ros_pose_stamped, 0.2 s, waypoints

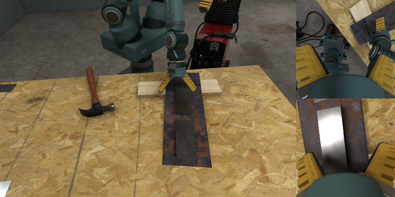R 550 -310 41, 31 -34 -89, -80 -60 -5, 87. L 544 -102 308, 0 0 -100, 0 -100 0, 87. Camera 894 -806 550, -53 52 -67, 73 68 -6
right_pose: {position: {x: 0.5503, y: -0.3103, z: 0.0415}, orientation: {x: 0.867, y: -0.439, z: 0.220, w: 0.085}}
right_gripper: {position: 0.0865}
left_pose: {position: {x: 0.5438, y: -0.1018, z: 0.3082}, orientation: {x: 1.000, y: 0.000, z: 0.000, w: 0.000}}
left_gripper: {position: 0.0870}

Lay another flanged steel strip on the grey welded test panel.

right_pose: {position: {x: 0.5503, y: -0.3103, z: 0.0415}, orientation: {x: 0.867, y: -0.440, z: 0.221, w: 0.082}}
right_gripper: {position: 0.0869}
left_pose: {position: {x: 0.5439, y: -0.1019, z: 0.3081}, orientation: {x: 1.000, y: 0.000, z: 0.000, w: 0.000}}
